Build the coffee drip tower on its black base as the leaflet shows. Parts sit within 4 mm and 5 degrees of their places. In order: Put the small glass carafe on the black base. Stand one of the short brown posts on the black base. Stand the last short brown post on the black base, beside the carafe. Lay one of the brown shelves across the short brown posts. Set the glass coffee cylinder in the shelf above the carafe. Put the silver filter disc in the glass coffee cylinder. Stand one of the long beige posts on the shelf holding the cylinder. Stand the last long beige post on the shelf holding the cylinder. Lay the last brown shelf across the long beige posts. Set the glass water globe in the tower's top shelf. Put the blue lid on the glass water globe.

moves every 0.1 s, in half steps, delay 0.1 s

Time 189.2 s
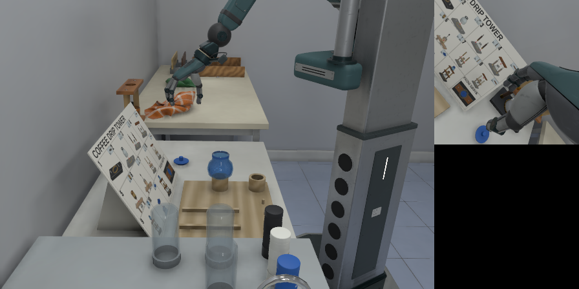C522 R473584551500600500403500477072t515504624i523590625m506590625e556465574

R573560426500482500500
R571562426500482498500
R567562427500482498500
R564560431500482500500
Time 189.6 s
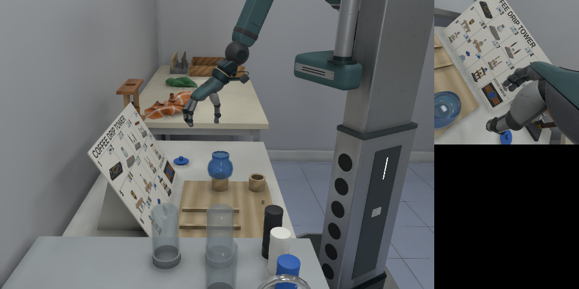C522 R490598535500600500407500463072t515504624i523590625m506590625e556469565

R553548443500484500500
R541534458500488500500
R523518477
R511506491
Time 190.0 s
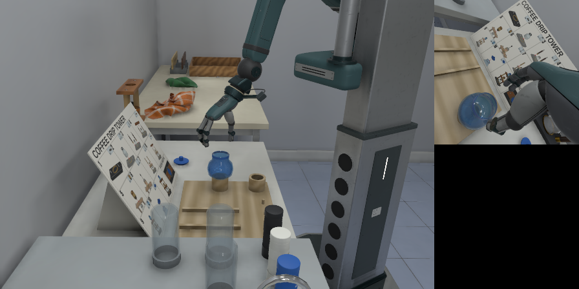C522 R501608524500600501412500453072t515504624i523590625m506590625e555474556

hold
hold
hold
hold
R500512500t500503500i500499500m500499500
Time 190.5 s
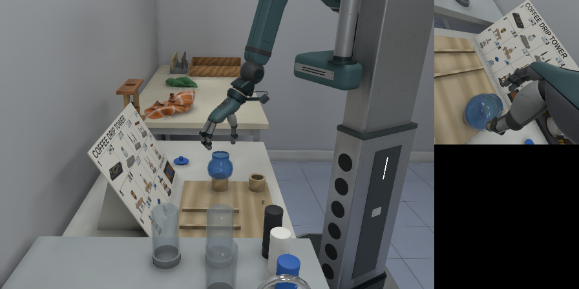C522 R502609522500600500412500452072t515504624i523590625m506590625e555475555

R500526498t500509500i500495500m500496499
R500538498t500503500i500498500m500498500
R500540500t500510500i500494500m500494500
R500534500t500498500i500499500m500499500
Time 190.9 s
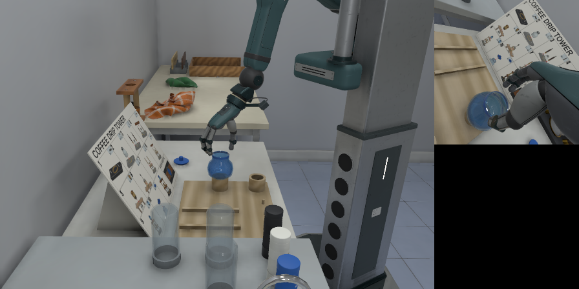C522 R502615522500600500412500452063t515509624i523587625m506587625e553479554

R500526500
R500516500m500501500
R500504500
hold
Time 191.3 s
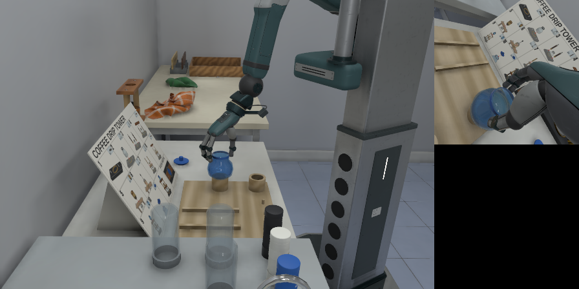C522 R502620522500600500412500452063t515508624i523586625m506586625e550484553

hold
Rt500505500i500495500m500495500
hold
Rt500505500i500495500m500495500
Rt500504500i500495500m500495500
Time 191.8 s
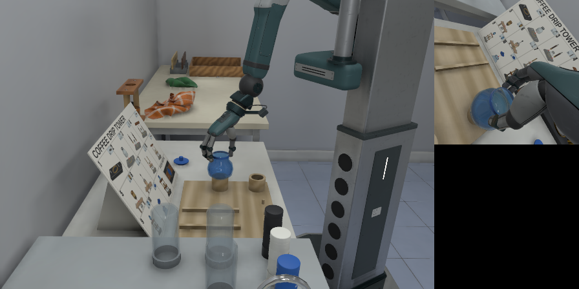C522 R502620522500600500412500452057t515510624i523583625m506583625e550483553

Rt500504500i500495500m500495500
Rt500504500i500495500m500495500
Rt500499500i500495500m500495500
Rt500503500i500499500m500499500
Rt501512499i500496500m500496499
